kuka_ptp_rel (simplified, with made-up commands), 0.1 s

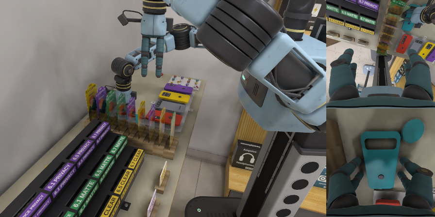R joints 83 33 -101 78 -93 75 -34, 540 -175 16, -1 0 -100, -19 -98 0, 82, tips 19 -49 131, 19 49 131, -19 49 131, -19 -49 131. L joints 123 18 -93 86 -59 99 -20, 428 20 336, 0 0 -100, 0 -100 0, 112, tips 19 66 131, 19 -66 131, -19 -66 131, -19 66 131. Torso joints 666. Base. Camera 417 627 568, -4 -85 -53, -100 1 7

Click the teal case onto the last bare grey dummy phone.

R: PTP_REL {A1 -0.03, A2 -0.03, A3 -0.01, A4 -0.05, A5 -0.01, A6 -0.03, A7 -0.02}
R: GRIP(81.2)
R: SET_thumb({thumb_x 0.0, thumb_y 1.9, thumb_z 0.0})
R: SET_index({index_x 0.0, index_y -2.1, index_z 0.1})
R: SET_middle({middle_x 0.0, middle_y -2.1, middle_z 0.1})
R: SET_ring({ring_x 0.0, ring_y 3.0, ring_z 0.0})
